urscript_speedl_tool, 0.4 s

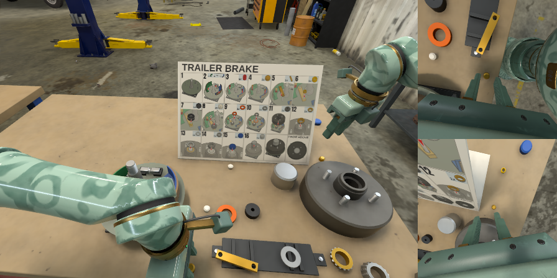R 350 352 419, -6 99 14, 93 1 37, 31. L -39 431 119, 18 98 -1, -9 1 -100, 30. Base. Head -12 42. Camera 1298, 0 67 74, 100 0 0

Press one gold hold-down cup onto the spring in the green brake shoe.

speedl(in_tool([-0.029, 0.042, 0.164, -0.06, -0.01, 0.38]), a=5) # right
rq_move(184) # right
speedl(in_tool([0.000, 0.000, 0.000, 0.00, 0.00, 0.00]), a=5) # left
rq_move(185) # left
set_base([0.000, 0.000, 0.000])
set_head([0.00, 0.00])
